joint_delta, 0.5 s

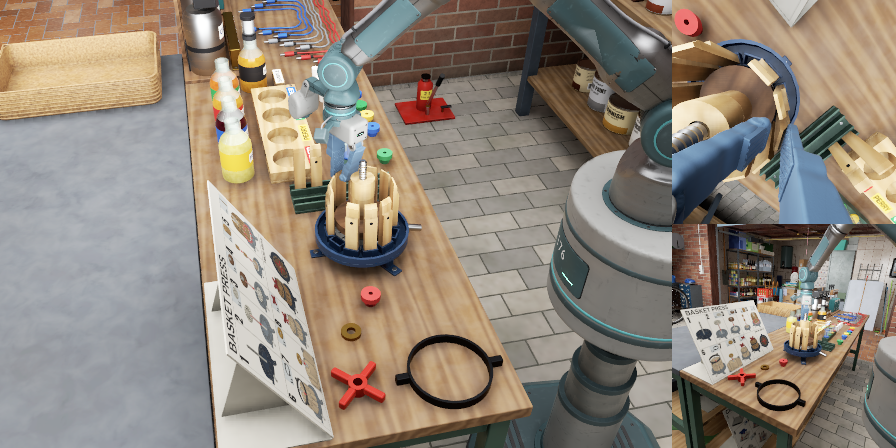R joints 24 45 92 -1 41 121, 589 -248 171, 2 -2 -100, 59 -80 3, 17. Torso joints 284. Camera 700 940 1034, -7 -76 -65, -100 9 -1

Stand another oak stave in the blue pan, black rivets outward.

R535536358504614604505
